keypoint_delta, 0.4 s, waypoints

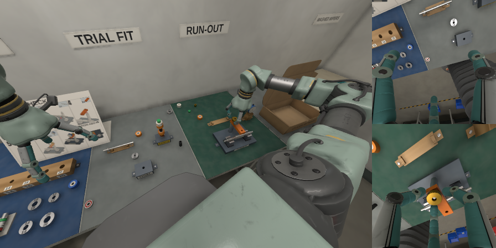R 272 483 489, 0 100 0, 78 0 -63, 40, tips 0 -28 146, 24 14 147, -24 14 147. L -366 323 194, -1 100 0, 83 0 55, 142, tips 0 82 147, 71 -41 147, -71 -41 147. Base. Camera 615, 0 73 68, 100 0 0

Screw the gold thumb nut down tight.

R499500500494500446507500553t500500500i500500500m500499500 L500500500500500500500500500 B500500500
